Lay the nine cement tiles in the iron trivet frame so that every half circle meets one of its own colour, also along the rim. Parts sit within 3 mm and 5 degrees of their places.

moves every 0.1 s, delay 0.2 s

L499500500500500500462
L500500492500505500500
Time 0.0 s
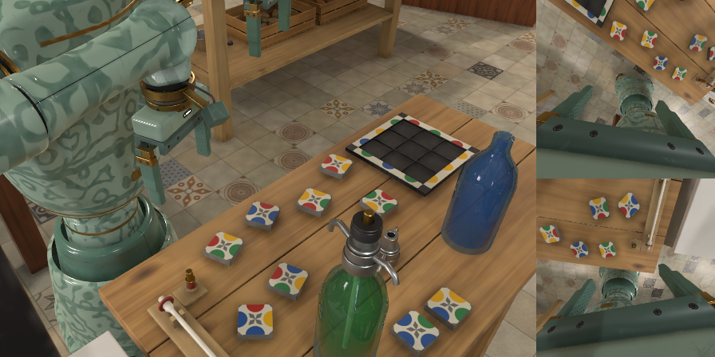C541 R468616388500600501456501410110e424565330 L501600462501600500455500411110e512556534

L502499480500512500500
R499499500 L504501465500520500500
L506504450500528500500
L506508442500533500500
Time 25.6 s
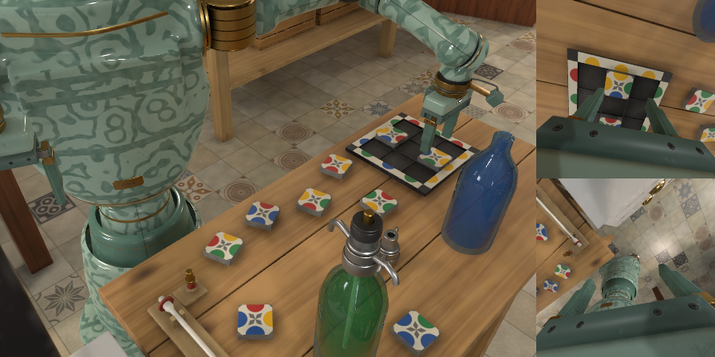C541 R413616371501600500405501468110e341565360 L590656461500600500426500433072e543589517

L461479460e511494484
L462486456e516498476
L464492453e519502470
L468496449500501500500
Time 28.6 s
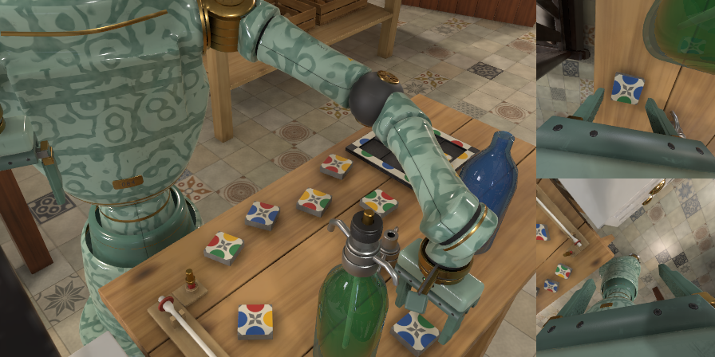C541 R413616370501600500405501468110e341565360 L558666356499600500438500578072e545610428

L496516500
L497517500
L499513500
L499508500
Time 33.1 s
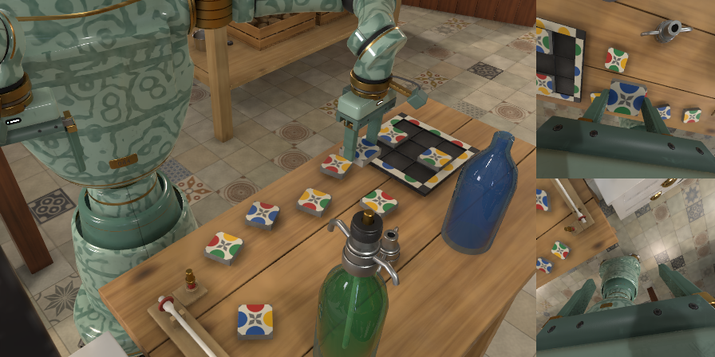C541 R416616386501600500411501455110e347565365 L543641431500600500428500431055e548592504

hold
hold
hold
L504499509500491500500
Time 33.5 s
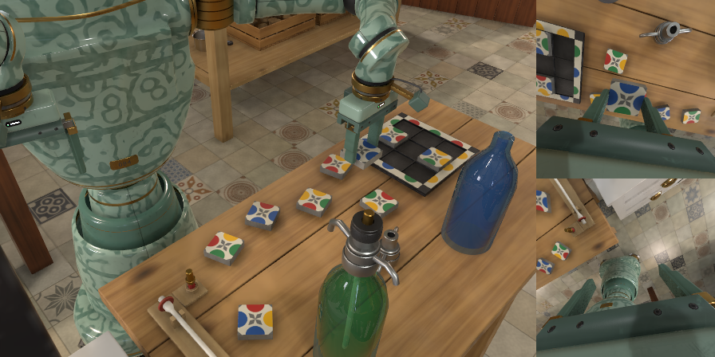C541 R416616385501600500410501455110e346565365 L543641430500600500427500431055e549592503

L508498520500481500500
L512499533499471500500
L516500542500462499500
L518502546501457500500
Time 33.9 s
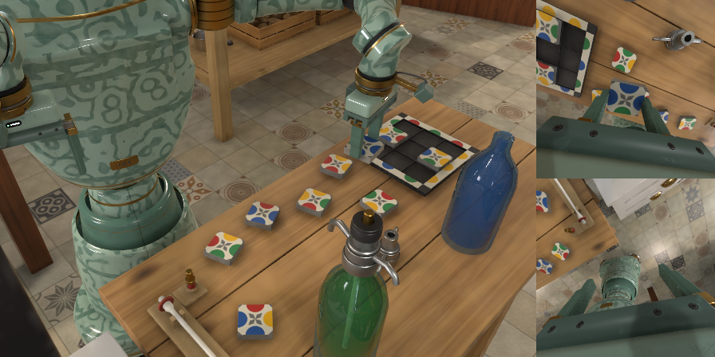C541 R416616385501600501410501456110e346565365 L545641436500600500442500418055e548591507

L519505547500455500500
L519511547500455500500
L519518546501457500500
L518527542501460500500e482497528
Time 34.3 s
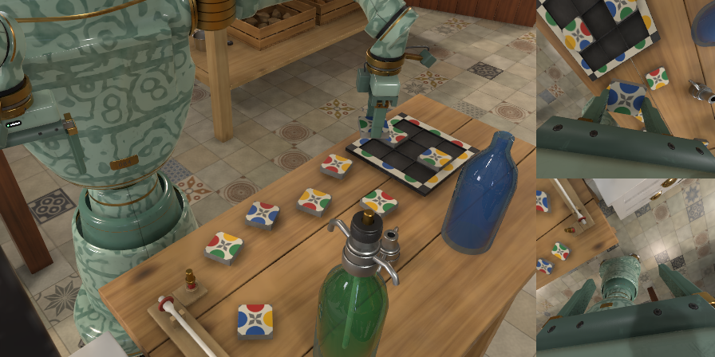C541 R416616385501600501410501456110e346565365 L554643456500600500505500400055e541589526

L515534537500465499500e485500521
L511536527500475499500
L506534517500485500500
L503527509500492500500
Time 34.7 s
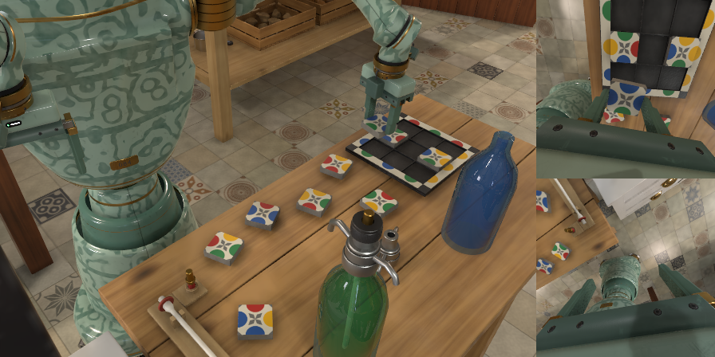C541 R416616385501600501410501456110e346565365 L562656473500600500558500419055e533587539

L501517503
L500507501
L499501500
hold
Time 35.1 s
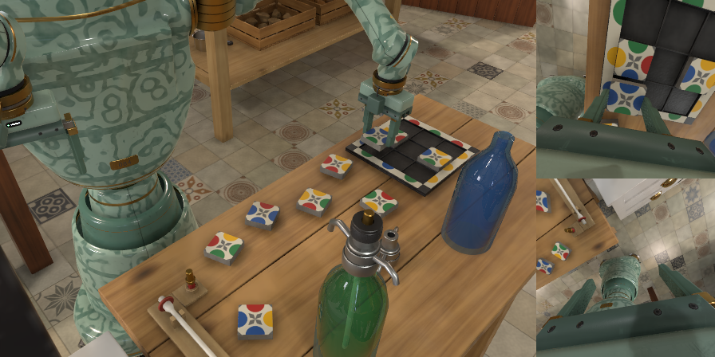C541 R416616385501600501410501456110e346565365 L563667476500600500566500425055e533587539

hold
L500503500
L499507500499500499500
L499508500
L500508500
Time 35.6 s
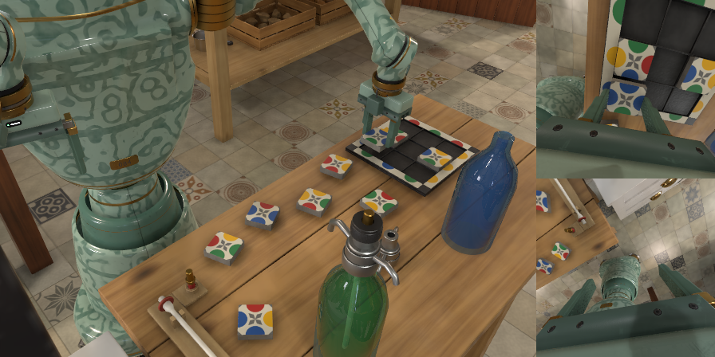C541 R416616385501600501410501456110e346565365 L563667476500600500566500425055e534587539

L500508500
L500506500
L500503501
L500503501500500500517
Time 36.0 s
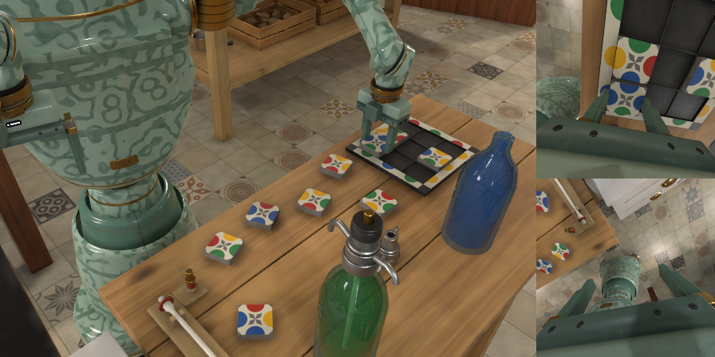C541 R416616385501600501410501456110e346565365 L563672476500600499566499425055e534587538

hold
hold
hold
hold
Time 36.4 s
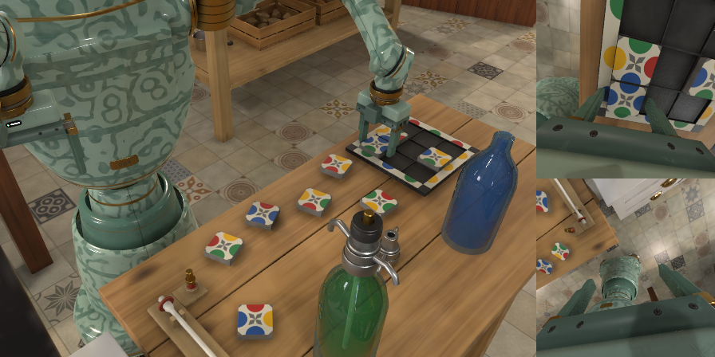C541 R416616385501600501410501456110e346565365 L563673476501600499566499425072e534587538

hold
L498489500501501500500
L495478499502505501500
L487475493501519501500e497501504
L478479486500533500500e499503501
L473487482500541500500e502503498
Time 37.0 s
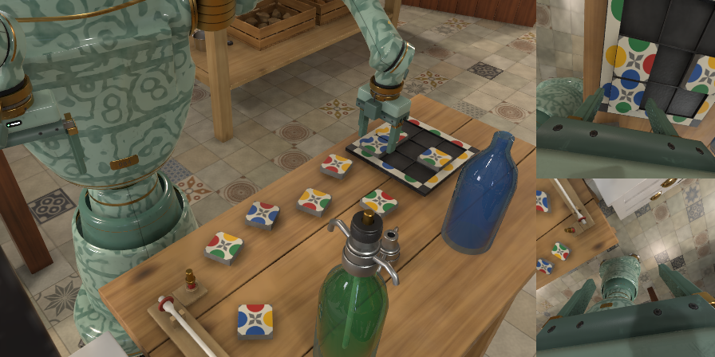C541 R416616385501600501410501456110e346565365 L562668476500600500563500423073e534587538

L471495482500543500500
L471499482500543501500
L470500482500543501500
L474503484500538501500
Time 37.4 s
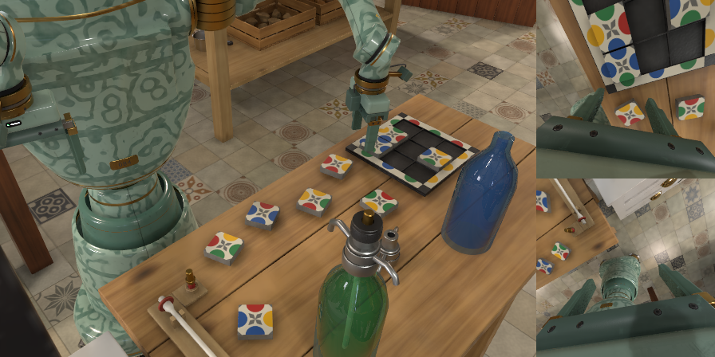C541 R416616385501600501410501456110e346565365 L551662469501600501512500401073e534588538

L478506487500532500500
L486509491499520500500
L493511496499509501500
L497507499500503501500
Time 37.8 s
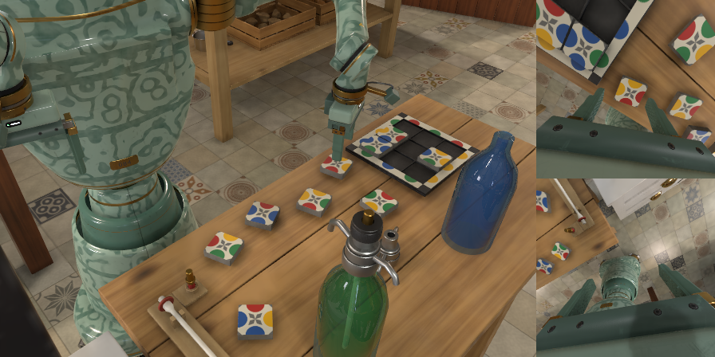C541 R416616385501600501410501456110e346565365 L540663462501600501455501411073e538589532

L499502500
hold
hold
hold
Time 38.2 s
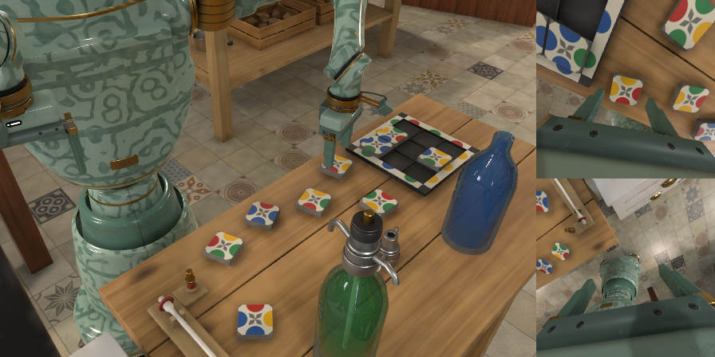C541 R416616385501600501410501455110e346565365 L538667461500600500447500415073e539589531

hold
L501507500499500499500
L502514499499501499500
L501515500
L500512500
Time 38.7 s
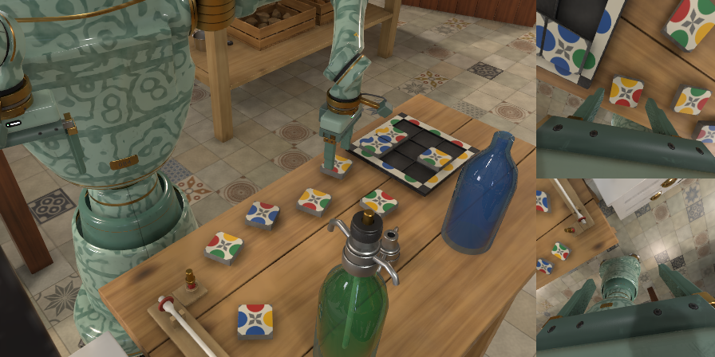C541 R416616385501600501410501456110e346565365 L538669461501600500447500415073e539589530

L500508500
L500504500
hold
hold
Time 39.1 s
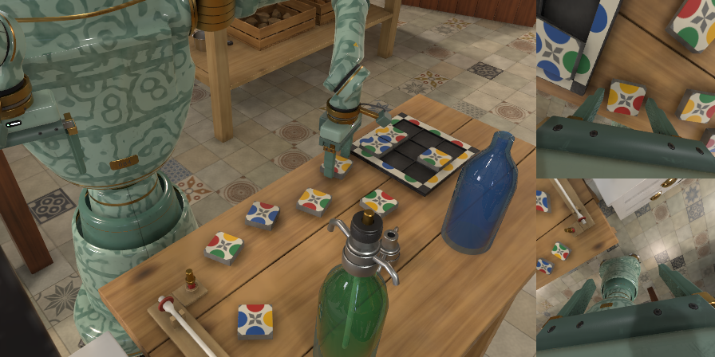C541 R416616385501600501410501456110e346565365 L538674460501600500446500416073e540590528

L500499501500500500473
hold
hold
hold
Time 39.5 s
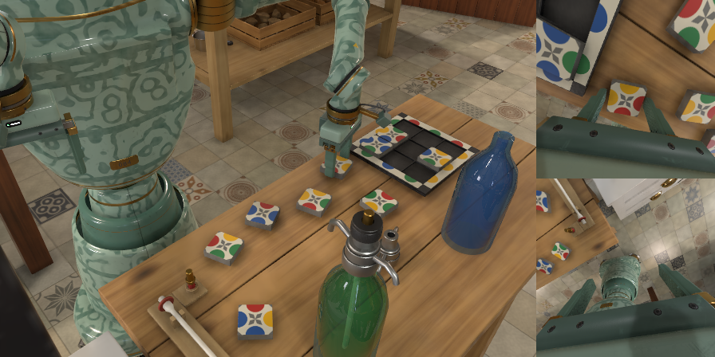C541 R416616385501600501410501456110e346565365 L538674461501600500446500416055e540590528

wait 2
L500489500
L504478501500503501500
L518473505500515501500e493499513
L534473507500527500500
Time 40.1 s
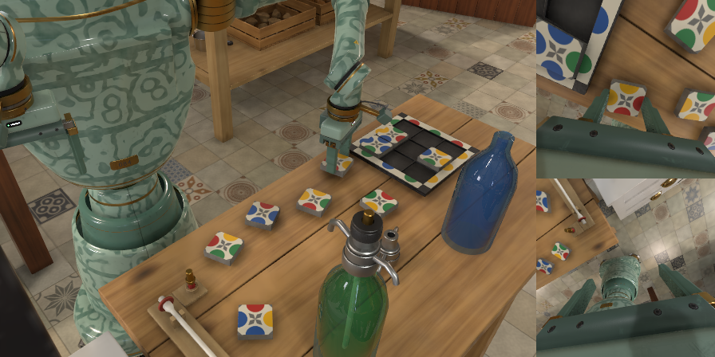C541 R416616385501600501410501456110e346565365 L539671461501600499446500416055e540590529

L545482509500536500500
L552491511500541500500
L554497512500543500500
L554499512499544499500
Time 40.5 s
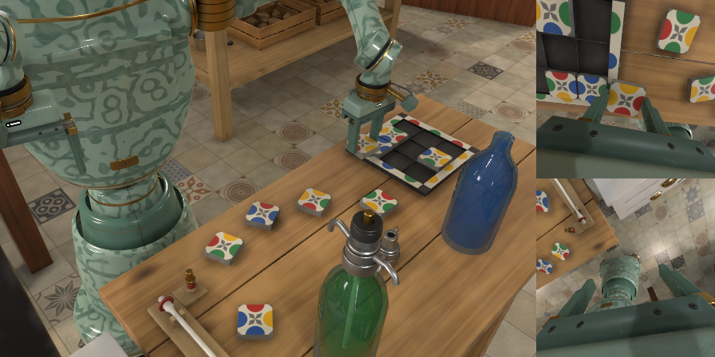C541 R416616385501600501410501456110e346565365 L555661464499600500415499447055e537589533

L555499511499544499500
L556500511500544499500
L555500511500544499500
L554500511499543499500
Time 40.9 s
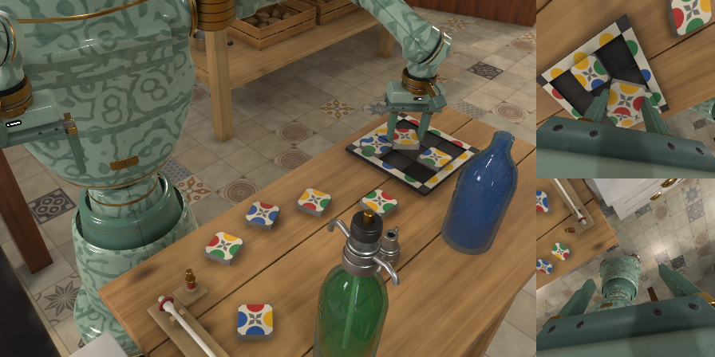C541 R416616385501600500410501456110e346565365 L579661469498600499401499510055e539590530

L548504510499538498500
L539509509500531498500
L524511506501519498500
L511511502500508498500
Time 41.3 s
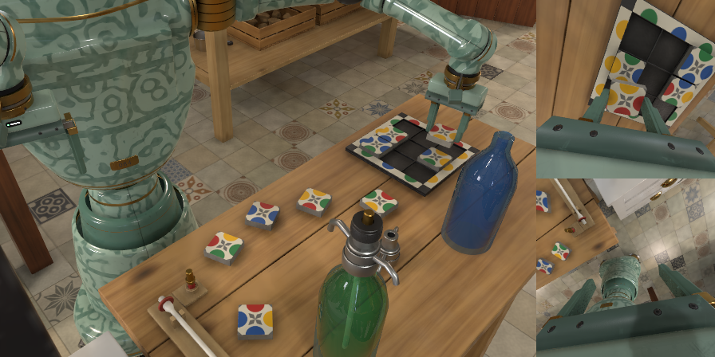C541 R416616385501600500410501455110e346565365 L601662473498600499424499565055e544592519

L503507501500503499500
hold
L500500500
hold
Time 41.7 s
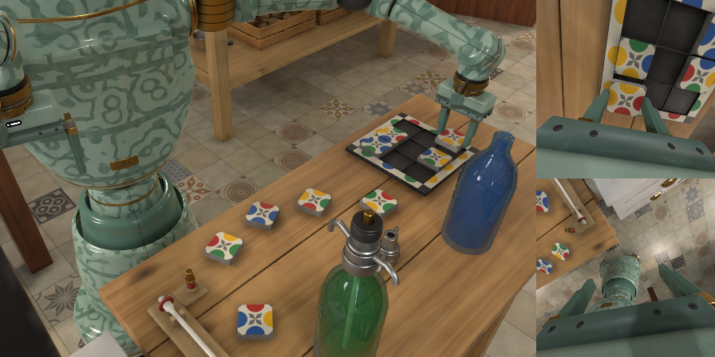C541 R416616385501600501410501456110e346565365 L605666474499600500433500574055e546594514

hold
L498502499500500499500
L498506499
L499509500500500499500
